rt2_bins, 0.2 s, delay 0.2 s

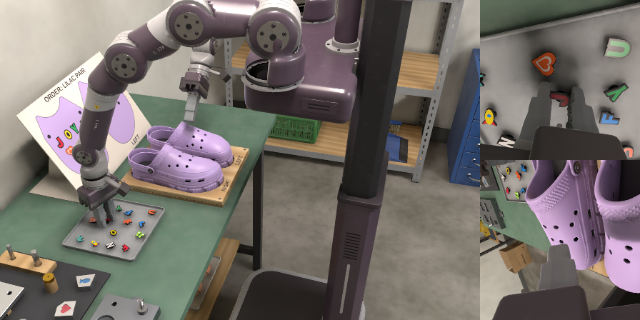R 363 -27 170, -3 71 -71, 3 -71 -71, 0. L 478 290 20, -2 0 -100, -35 -94 1, 21. Base. Camera -174 1099 903, 26 -77 -58, -95 -31 -1

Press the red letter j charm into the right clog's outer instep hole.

0 128 128 128 128 128 128 255 113 109 150 129 122 119 255 128 128 128
